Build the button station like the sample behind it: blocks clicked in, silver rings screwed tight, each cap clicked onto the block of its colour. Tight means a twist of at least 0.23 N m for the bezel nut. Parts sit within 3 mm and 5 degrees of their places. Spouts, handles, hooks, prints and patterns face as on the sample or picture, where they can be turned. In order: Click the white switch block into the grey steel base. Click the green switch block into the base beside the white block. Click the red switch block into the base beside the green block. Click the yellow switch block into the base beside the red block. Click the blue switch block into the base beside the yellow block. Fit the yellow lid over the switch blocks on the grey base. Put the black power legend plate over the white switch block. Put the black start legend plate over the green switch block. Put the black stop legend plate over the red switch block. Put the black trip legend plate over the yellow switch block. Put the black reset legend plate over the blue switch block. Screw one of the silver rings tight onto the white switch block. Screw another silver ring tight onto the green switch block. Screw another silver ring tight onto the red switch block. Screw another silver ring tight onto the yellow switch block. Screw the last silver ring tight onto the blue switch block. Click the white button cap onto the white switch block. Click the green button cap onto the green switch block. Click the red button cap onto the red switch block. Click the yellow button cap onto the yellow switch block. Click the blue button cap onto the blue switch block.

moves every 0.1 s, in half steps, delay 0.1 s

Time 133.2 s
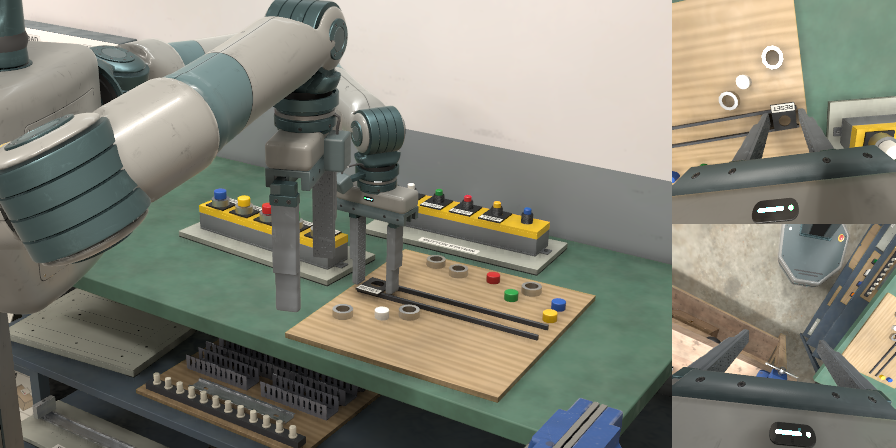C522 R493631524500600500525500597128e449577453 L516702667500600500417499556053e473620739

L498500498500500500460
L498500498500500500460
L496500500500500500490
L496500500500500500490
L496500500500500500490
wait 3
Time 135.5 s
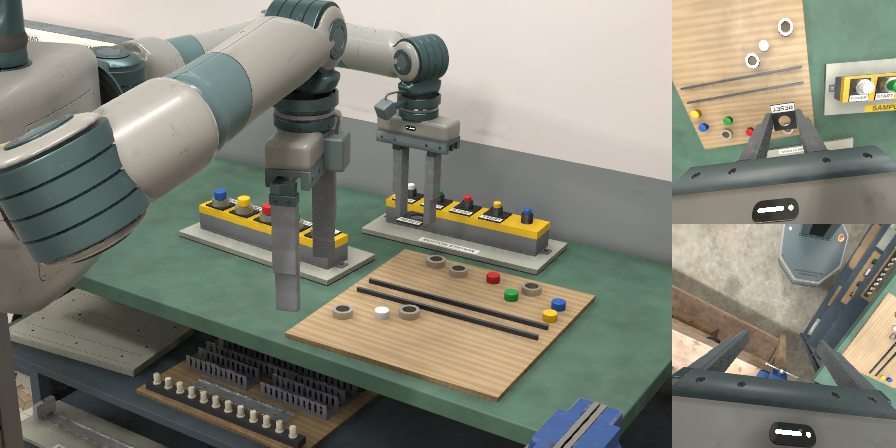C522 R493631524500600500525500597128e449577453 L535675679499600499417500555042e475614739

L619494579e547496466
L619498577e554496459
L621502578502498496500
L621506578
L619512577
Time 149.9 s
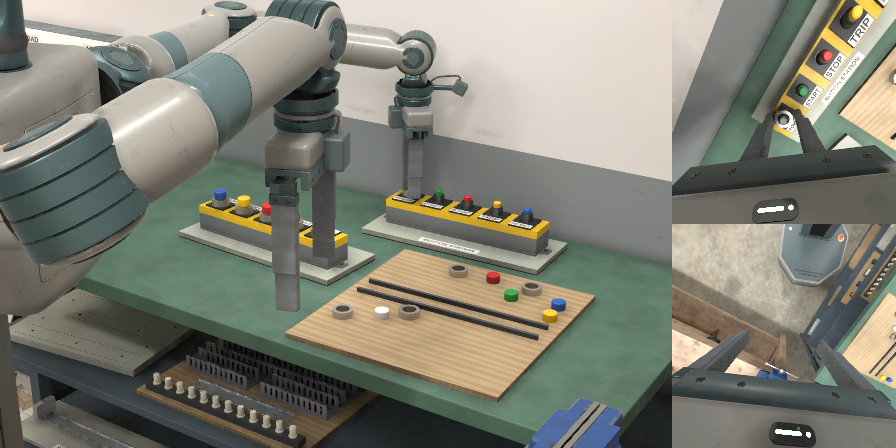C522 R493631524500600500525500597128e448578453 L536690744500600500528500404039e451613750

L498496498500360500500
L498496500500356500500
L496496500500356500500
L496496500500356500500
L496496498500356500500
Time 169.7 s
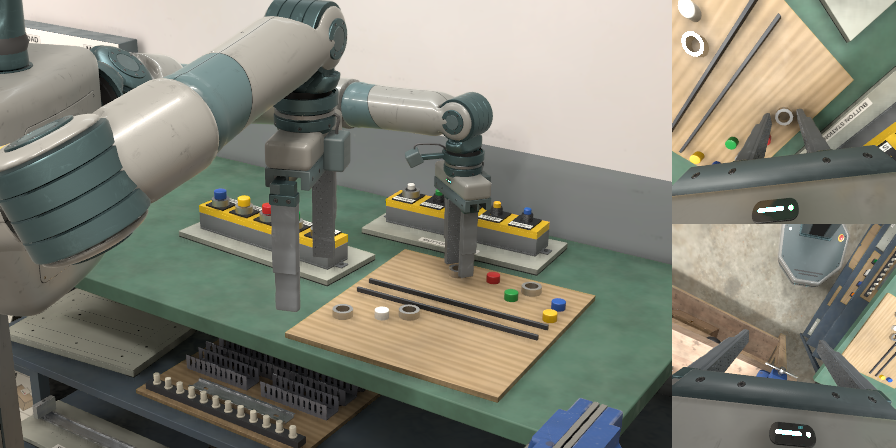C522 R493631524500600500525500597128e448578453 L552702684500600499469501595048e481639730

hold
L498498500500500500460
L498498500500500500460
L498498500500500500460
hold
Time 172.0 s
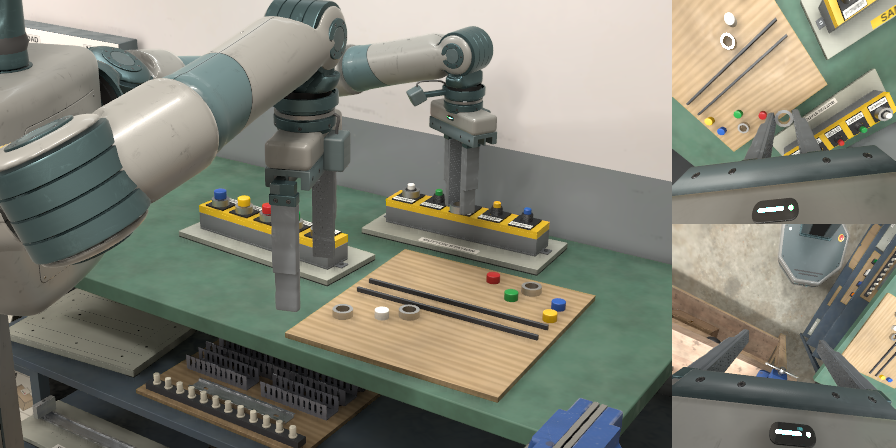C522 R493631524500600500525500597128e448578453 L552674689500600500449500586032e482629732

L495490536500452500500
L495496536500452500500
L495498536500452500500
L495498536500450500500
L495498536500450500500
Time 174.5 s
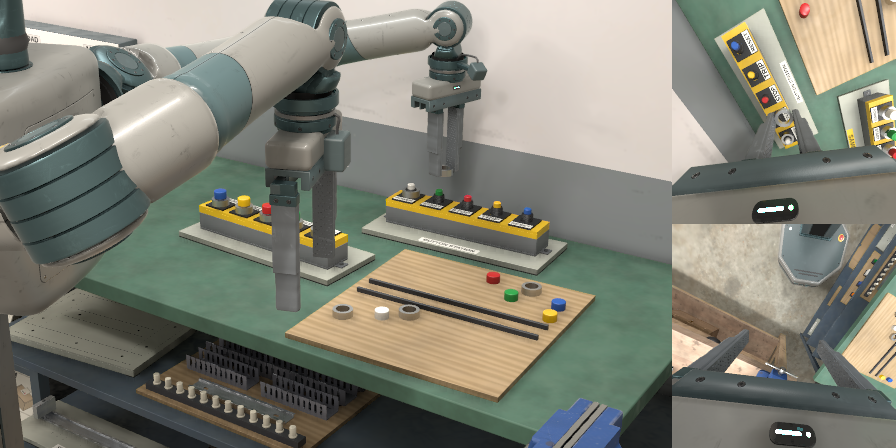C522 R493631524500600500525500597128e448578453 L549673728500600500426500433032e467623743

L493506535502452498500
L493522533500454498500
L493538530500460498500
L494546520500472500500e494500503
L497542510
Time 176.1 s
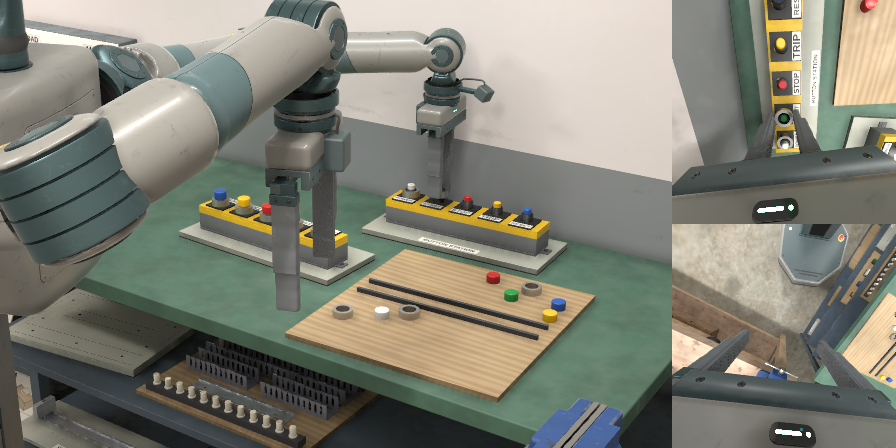C522 R493631524500600500525500597128e448578453 L548688736500600500456500410032e463623745

hold
hold
hold
hold
L498498498500546500500
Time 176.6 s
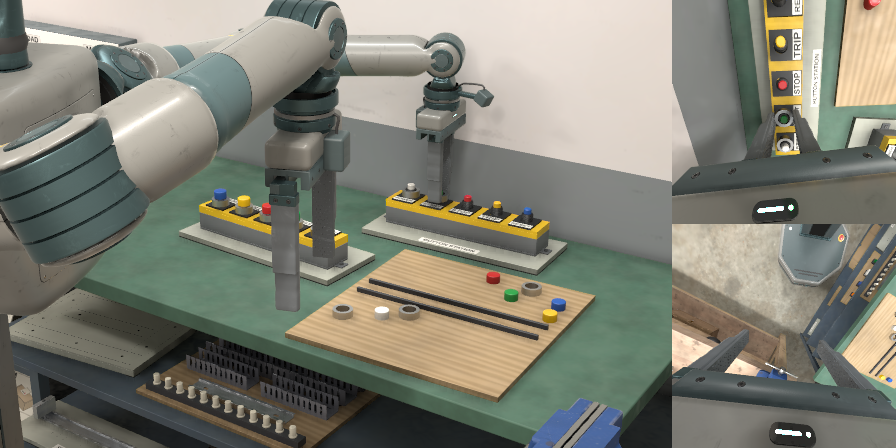C522 R493631524500600500525500597128e448578453 L548689736500600500456500410032e463624745

L498498498500592500500
L498498498500628500500
L498498498500640500500
L498498498500642500500
L498498498500644500500
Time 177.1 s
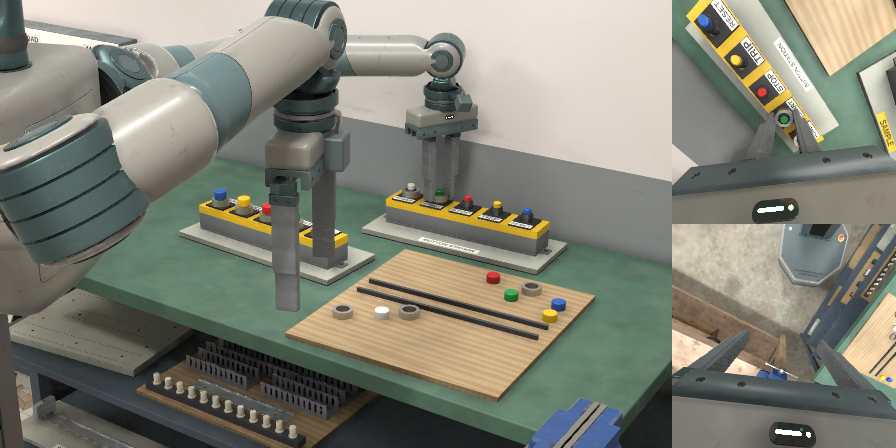C522 R493631524500600500525500597128e448578453 L548689736500600500408500460032e463624745

L498498498500644500500
L498498498500644500500
L498498498500644500500
L498498498500644500500
L498498498500644500500
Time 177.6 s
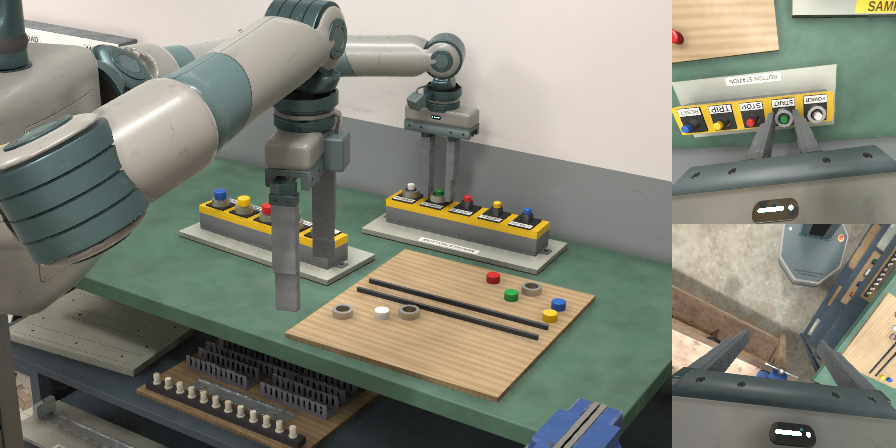C522 R493631524500600500525500597128e448578453 L548689736500600500419500559032e463624745

L498498498500642500500
L498498498500642500500e504496498
L498498498500644500500
L498498498500644500500
L498498498500644500500
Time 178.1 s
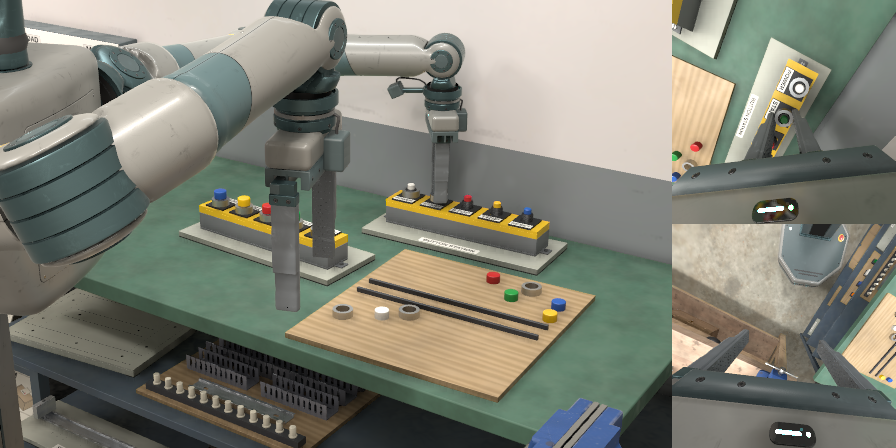C522 R493631524500600500525500597128e448578453 L548689736500600500519500598032e463623745

L498498498500644500500
L498498498500644500500
L498498498500644500500
L498498498500644500500
L498498498500644500500
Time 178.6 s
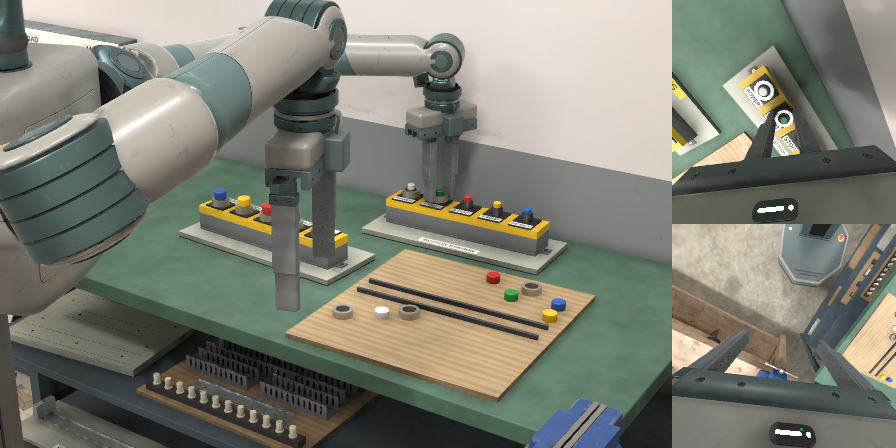C522 R493631524500600500525500597128e448578453 L548689736500600500590500544032e463623745

L498498498500642500500
L498498498500642500500
L498498498500644500500
L498498498500644500500
L498498498500644500500
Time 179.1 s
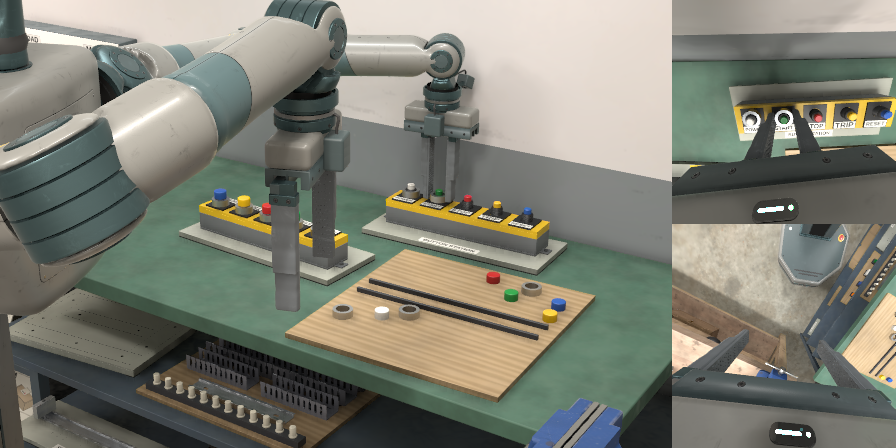C522 R493631524500600500525500597128e448578453 L548689736500600500584500445032e463623745

L498498498500644500500e502498498
L498498498500636500500
L498498498500598500500
hold
L498498498500520500500
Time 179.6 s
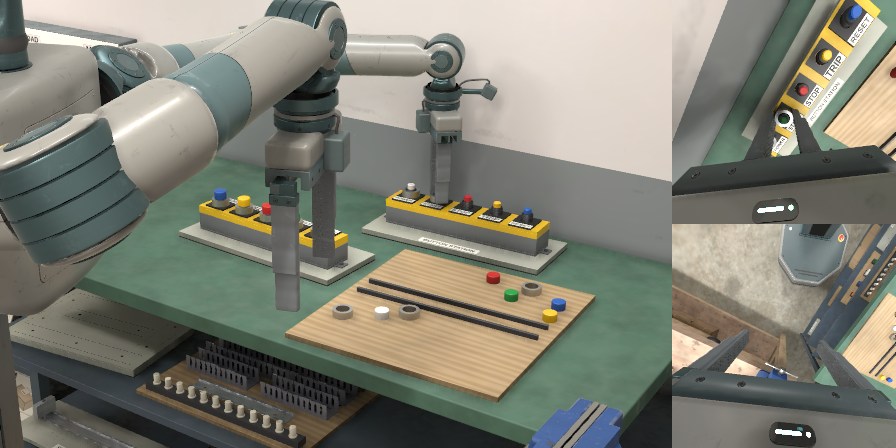C522 R493631524500600500525500597128e448578453 L548689736500600500509500400032e463623745

hold
hold
hold
L498498498500498500510
L498498498500498500507
hold
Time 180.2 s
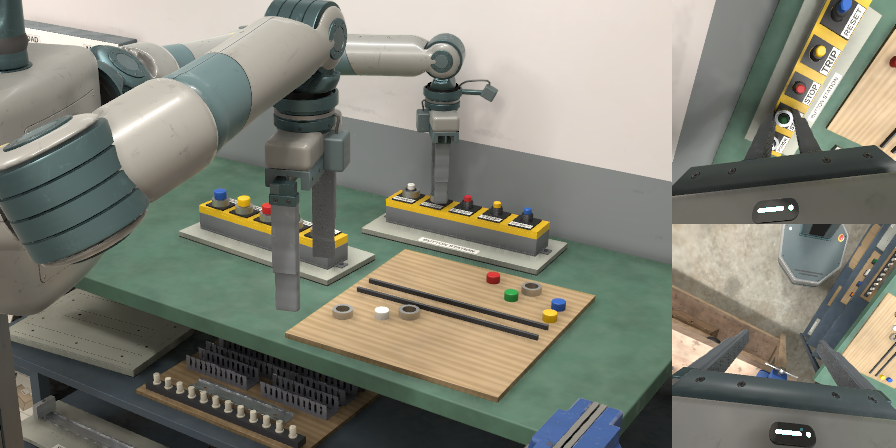C522 R493631524500600500525500597128e448578453 L548689736500600500504500400034e463623745

hold
L496496500500476500500
L496496500500432500500
L496496500500392500500
L498498500502370500500
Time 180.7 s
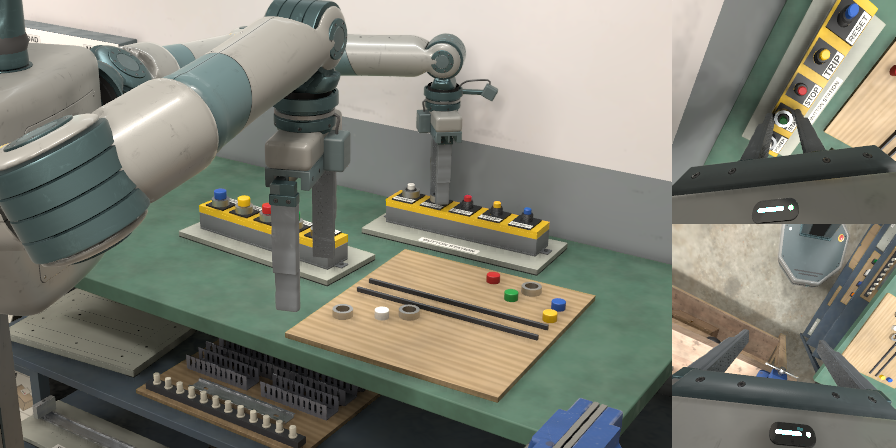C522 R493631524500600500525500597128e448578453 L548689736500600500517500401039e463623745

L498498498502362500500
L498496498502360500500
L496496498500360498500
L496496500500360498500
L496496500500360500500e504498498
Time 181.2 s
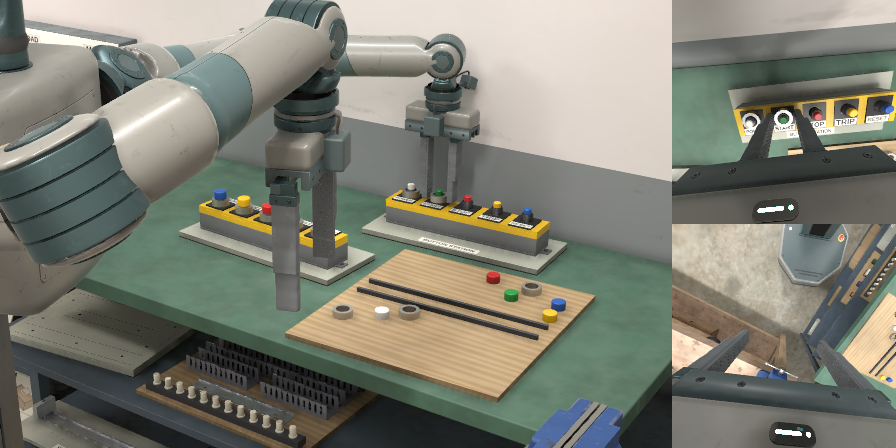C522 R493631524500600500525500597128e448578453 L548689736500600500595500467039e463623745

L498496500500358500500
L498496498500358500500
L498498498500358500500
L498498498500360500500
L498498498500360500500
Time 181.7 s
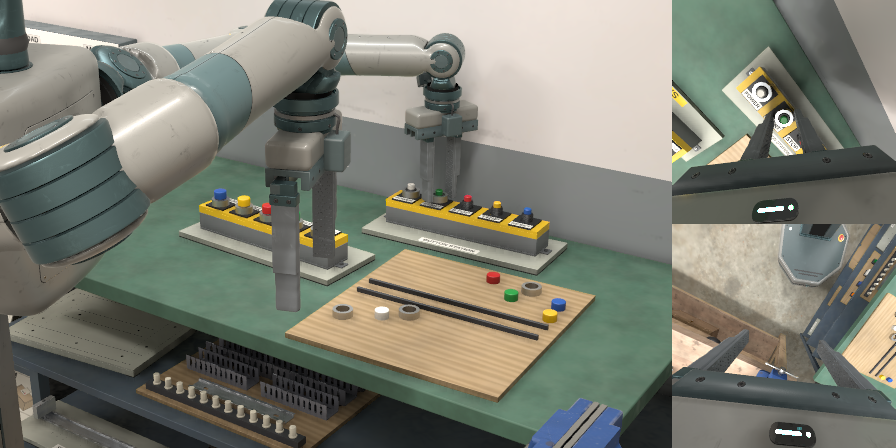C522 R493631524500600500525500597128e448578453 L548689736500600500583500555039e463623745

L498496498500360500500
L496496500500360500500
L496496500500358500500
L496496500500358500500
L498496498500358500500
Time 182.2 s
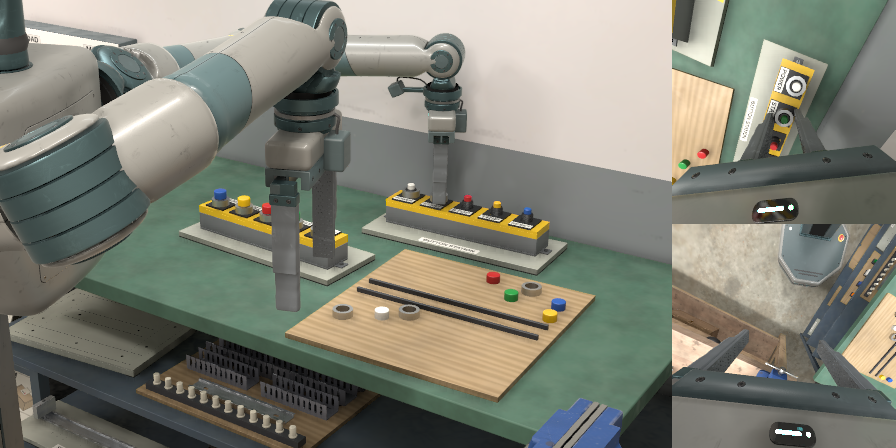C522 R493631524500600500525500597128e448578453 L548689736500600500488500599039e463624745

L498498498500360500500e506502497
L498498498500360500500
L498496498500360500500
L496496500500360500500
L496496500500358500500
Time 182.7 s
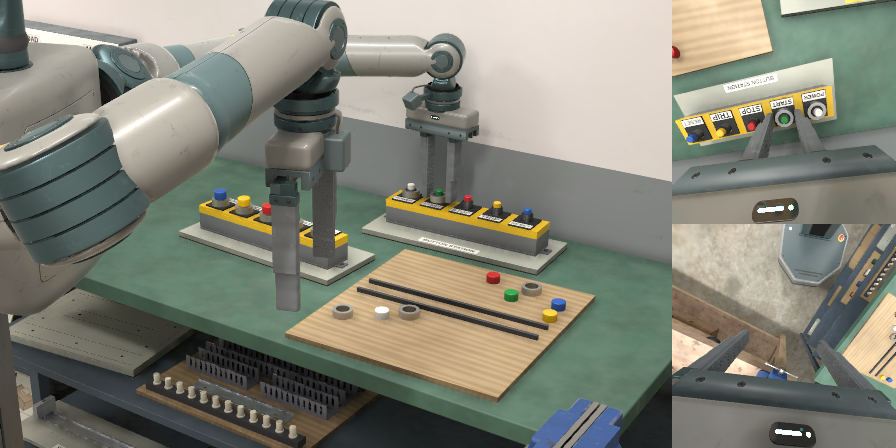C522 R493631524500600500525500597128e448578453 L548689736500600500414500551039e463624745

L496496500500358500500
L498496498500358500500
L498498498500384500500
L498498498500428500500
hold
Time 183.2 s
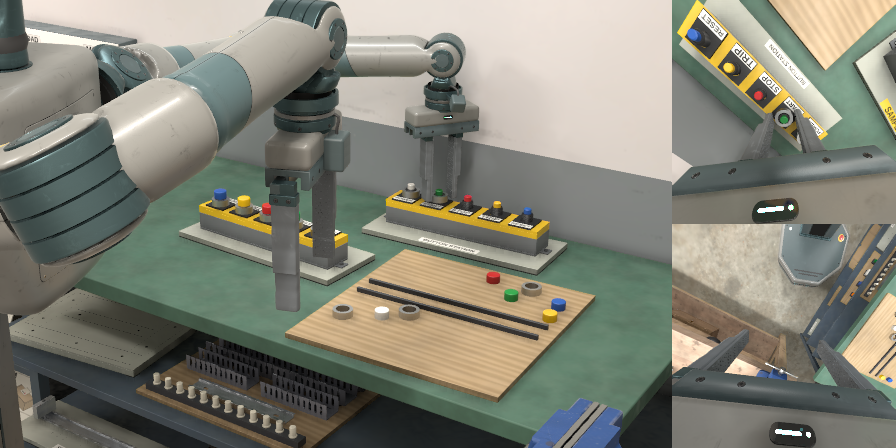C522 R493631524500600500525500597128e448578453 L548689736500600500410499456039e463624745

L498496498500490498500
L496496498500498498461
hold
L496496500500500500500
hold
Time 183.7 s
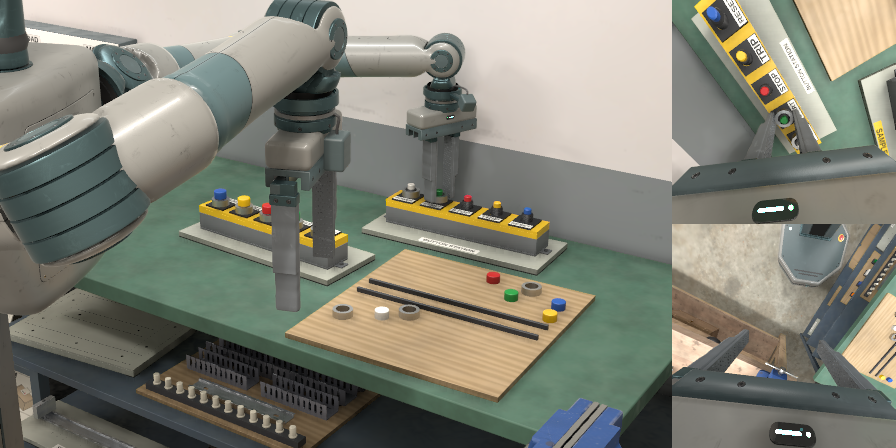C522 R493631524500600500525500597128e448578453 L548689736500600500417500444032e463624745

L496496500500524500500
L496496500500568500500
L496498500500608500500e504496498
L498498500500630500500
L498498500500638500500
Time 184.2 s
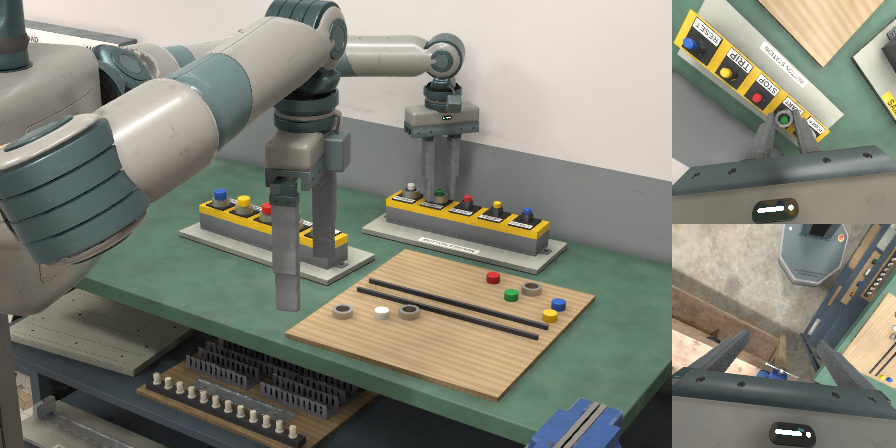C522 R493631524500600500525500597128e448578453 L548689736500600500402500480032e463624745

L498498500500640500500
L498498500500640500500
L498498500500640500500
L498498500500640498500
L498498500500640498500
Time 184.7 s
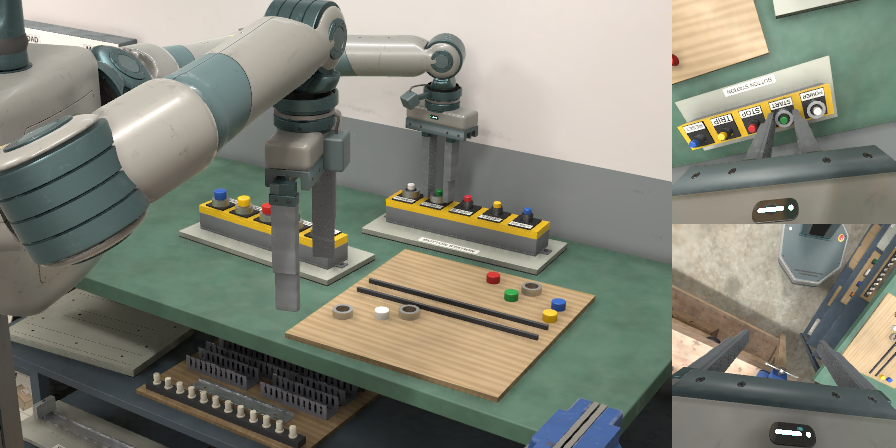C522 R493631524500600500525500597128e448578453 L548689736500600500438500578032e463624745

L498498500500642500500
L498498498500642500500
L498498498500642500500
L498498498500640500500
L498498498498640500500
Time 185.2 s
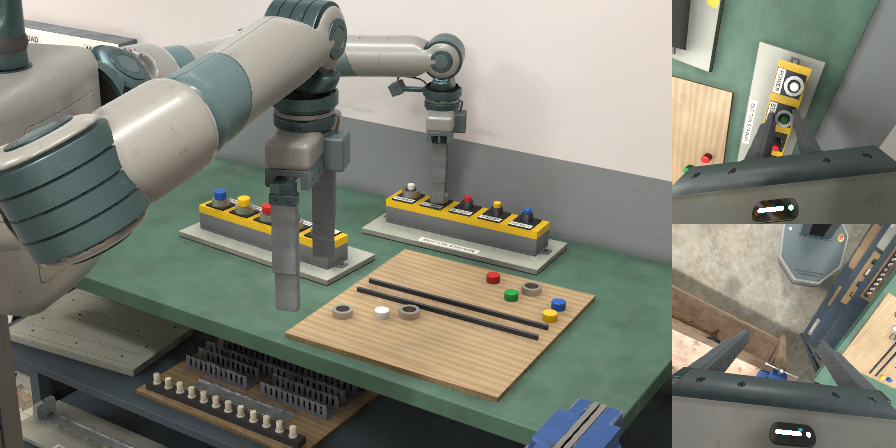C522 R493631524500600500525500597128e448578453 L548689736500600500534500594032e463624745

L498498498498640500500
L498498498498642500500e504494498
L498498498498642500500
L498498498500642500500
L498498496500640500500
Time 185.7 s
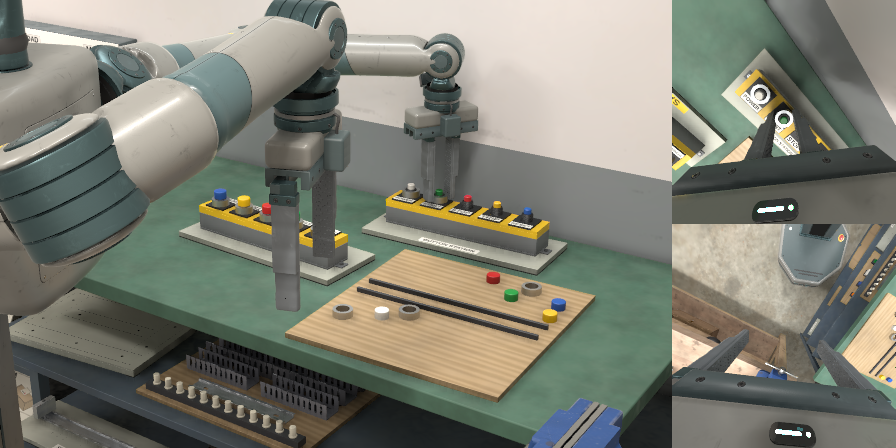C522 R493631524500600500525500597128e448578453 L548689737500600500595500531032e463623745

L498498496500640500500
L498498496500640500500
L496498496500642500500
L496498498500642500500
L496498498500642500500
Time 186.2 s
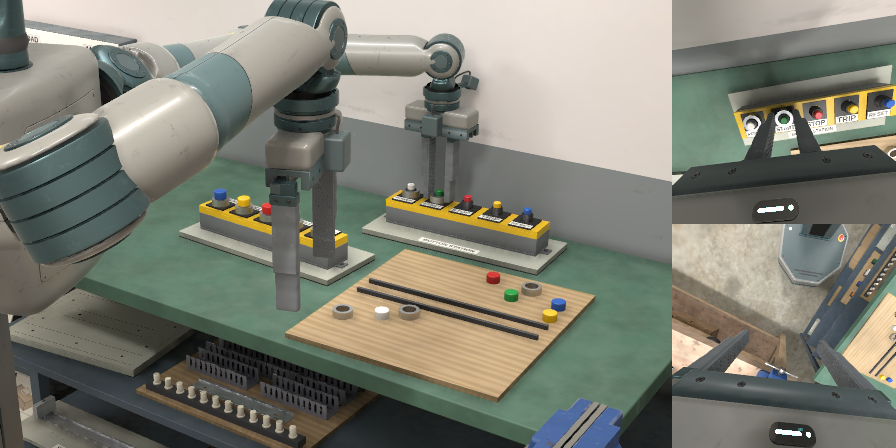C522 R493631524500600500525500597128e448578453 L548689737500600500570500429032e463623745

L496498498500642500500
L496498498500616500500
L496498498500574500500
hold
hold
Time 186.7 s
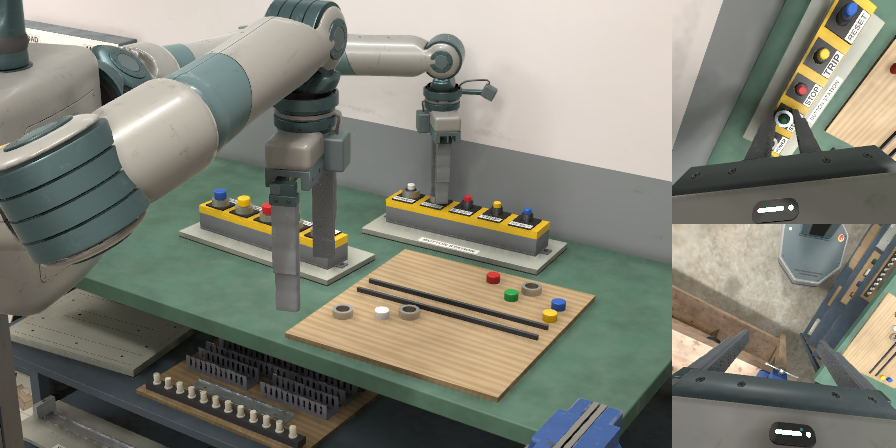C522 R493631524500600500525500597128e448578453 L548689736500600500507500400032e463623745

hold
hold
L496496498500500500510
L496496498500500500507
hold
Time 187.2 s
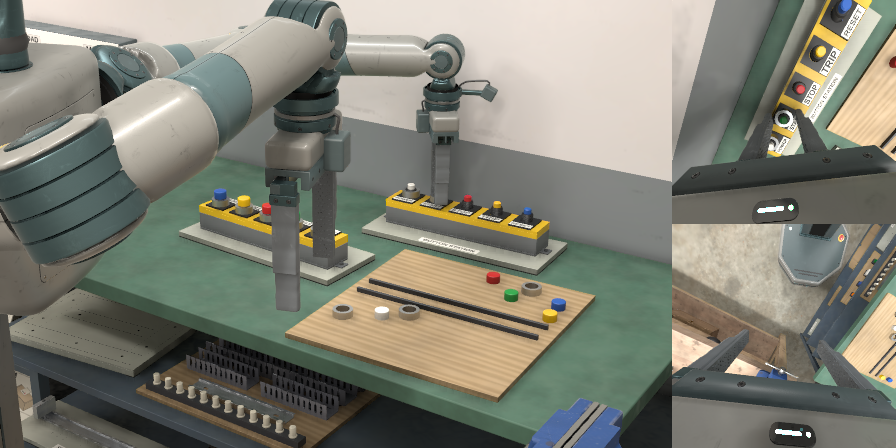C522 R493631524500600500525500597128e448578453 L548689736500600500504500400039e463623745

hold
L498498500500492500500
L498498500500454500500
L498498498500410500500
L498496498500378500500
L496496498500364500500
